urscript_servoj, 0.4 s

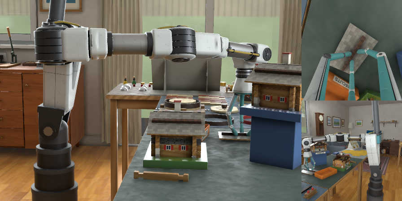R joints 99 -9 -106 35 -78 84 -45, 676 139 25, 0 -4 -100, -3 -100 4, 26, tips 0 -7 199, 21 14 200, -22 13 199. Torso joints 251. Base. Camera 432 -1606 425, -5 99 -16, 100 6 1
servoj([1.7300, -0.1513, -1.8476, 0.6109, -1.3552, 1.4596, -0.7908])
rq_move(217)
set_thumb([0.000, -0.007, 0.199])
set_index([0.021, 0.014, 0.200])
set_middle([-0.022, 0.013, 0.199])
set_torso([0.251])
set_base([0.000, 0.000, 0.0000])

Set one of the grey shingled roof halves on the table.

servoj([1.7300, -0.1519, -1.8475, 0.6099, -1.3549, 1.4600, -0.7913])
rq_move(165)
set_thumb([0.000, -0.018, 0.199])
set_index([0.039, 0.024, 0.200])
set_middle([-0.039, 0.023, 0.200])
